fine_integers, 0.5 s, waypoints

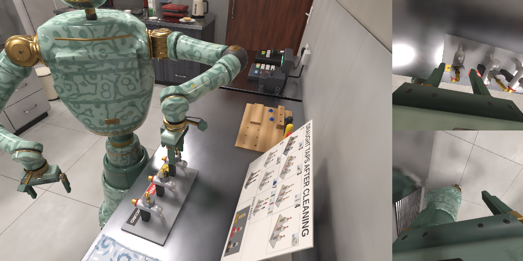R 327 -250 822, 0 0 -100, 0 -100 0, 110. L 432 224 1022, 0 0 -100, 83 -55 0, 58. Base. Camera 987 142 1561, -76 20 -61, 24 97 2
32726,-24989,82231,31414,-11,-27,11000,43211,22360,102225,-27690,-14822,35,5843,0,0,0

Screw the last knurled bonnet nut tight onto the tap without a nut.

32719,-24990,82236,31413,-11,-20,11000,43252,22359,102282,-27688,-14821,41,2543,-2,2,0
